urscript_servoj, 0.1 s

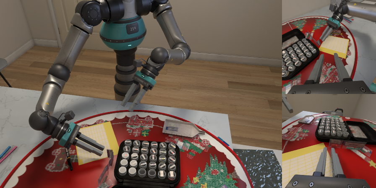R joints 11 41 17 66 -88 79 -82, 448 -376 41, 58 63 -53, 75 -67 2, 14. L joints 45 4 -57 97 54 -68 167, 382 -216 126, 12 -74 -66, -99 -17 0, 34. Torso joints 185. Camera 969 -541 694, -66 44 -61, 55 83 -1
servoj([0.1882, 0.7241, 0.2968, 1.1559, -1.5417, 1.3767, -1.4228]) # right
rq_move(212) # right
servoj([0.7890, 0.0765, -0.9888, 1.6849, 0.9411, -1.1815, 2.9167]) # left
rq_move(146) # left
set_torso([0.185])

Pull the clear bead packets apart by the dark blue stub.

servoj([0.2176, 0.6973, 0.2612, 1.1361, -1.5615, 1.3481, -1.4294]) # right
